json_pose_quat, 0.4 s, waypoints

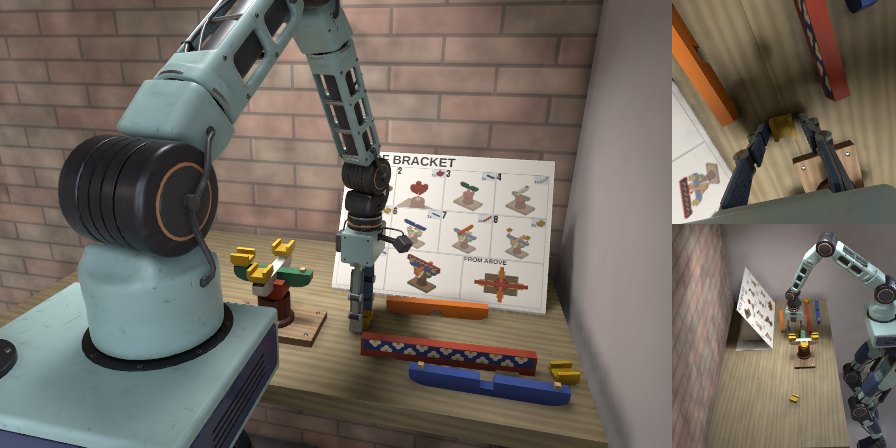R 472 -134 27, -1 1 -100, -99 11 1, 54. Base. Camera -363 -284 524, 91 22 -35, 24 -97 0
{"arm": {"position": [0.472, -0.134, 0.027], "rotation": [0.001, -0.667, 0.745, 0.006], "gripper": 0.054}, "base": [0.000, 0.000, 0.000]}

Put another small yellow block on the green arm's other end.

{"arm": {"gripper": 0.028}}
